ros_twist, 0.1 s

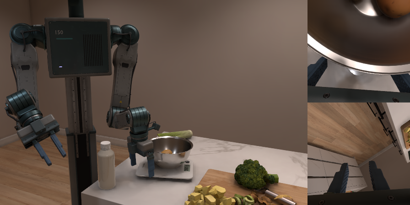R 708 -144 191, 59 43 -68, -27 90 33, 36. L 553 166 36, -3 8 -100, 95 30 0, 110. Camera 1569 -141 552, -92 32 -23, 33 94 0

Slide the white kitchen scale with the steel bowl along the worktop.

right_twist: {linear: {x: 0.000, y: 0.000, z: 0.000}, angular: {x: 0.00, y: 0.00, z: 0.00}}
right_gripper: {position: 0.036}
left_twist: {linear: {x: 0.003, y: 0.006, z: -0.017}, angular: {x: -0.04, y: 0.02, z: 0.00}}
left_gripper: {position: 0.110}
